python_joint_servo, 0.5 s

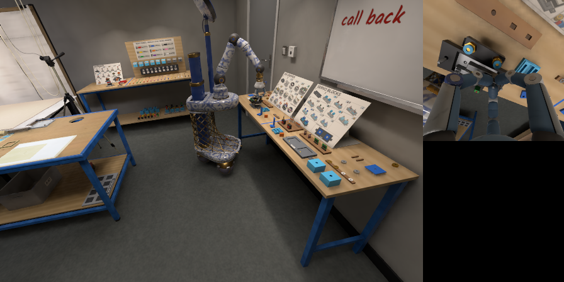R joints -30 20 -34 126 18 38 51, 420 0 814, 1 0 -100, 38 -93 0, 6, tips 0 -10 133, 10 5 133, -11 5 134. Torso joints 430. Base. Camera 429 -1674 1392, -25 81 -53, 97 24 -9
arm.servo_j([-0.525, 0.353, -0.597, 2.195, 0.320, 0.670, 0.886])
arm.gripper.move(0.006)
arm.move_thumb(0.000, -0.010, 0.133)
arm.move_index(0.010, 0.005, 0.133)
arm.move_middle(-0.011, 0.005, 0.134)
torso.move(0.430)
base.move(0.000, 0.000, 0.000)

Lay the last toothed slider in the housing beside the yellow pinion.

arm.servo_j([-0.597, 0.390, -0.628, 2.197, 0.260, 0.638, 0.991])
arm.gripper.move(0.000)
arm.move_thumb(0.000, -0.004, 0.128)
arm.move_index(0.000, 0.000, 0.126)
arm.move_middle(0.001, 0.000, 0.125)
